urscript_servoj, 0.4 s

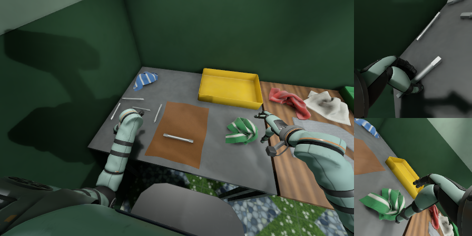R joints 13 44 -13 134 49 -83 54, 449 -221 942, 29 7 -96, 93 23 30, 81, tips 13 -10 103, 18 89 104, 3 90 105. L joints 7 8 3 112 26 -144 136, 361 373 792, 0 0 -100, 4 -100 0, 32, tips 12 -17 105, 18 -61 105, 3 -61 105. Torso joints 265. Base. Head 14 49. Camera 119 18 1382, 56 16 -81, 25 -97 -3
servoj([0.2336, 0.7695, -0.2222, 2.3327, 0.8611, -1.4571, 0.9413]) # right
rq_move(0) # right
set_thumb([0.013, -0.010, 0.103]) # right
set_index([0.018, 0.089, 0.104]) # right
set_middle([0.003, 0.090, 0.105]) # right
servoj([0.1193, 0.1451, 0.0506, 1.9585, 0.4566, -2.5209, 2.3780]) # left
rq_move(155) # left
set_thumb([0.012, -0.017, 0.105]) # left
set_index([0.018, -0.061, 0.105]) # left
set_middle([0.003, -0.061, 0.105]) # left
set_torso([0.265])
set_base([0.000, 0.000, 0.0000])
set_head([0.2498, 0.8484])

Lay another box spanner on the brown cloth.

servoj([0.2359, 0.7689, -0.2231, 2.3314, 0.8617, -1.4585, 0.9419]) # right
servoj([0.1192, 0.1475, 0.0489, 1.9545, 0.4577, -2.5154, 2.3783]) # left
rq_move(190) # left
set_thumb([0.012, -0.023, 0.105]) # left
set_index([0.018, -0.056, 0.105]) # left
set_middle([0.003, -0.056, 0.105]) # left
set_base([0.000, 0.000, 0.0002])
set_head([0.2478, 0.8480])
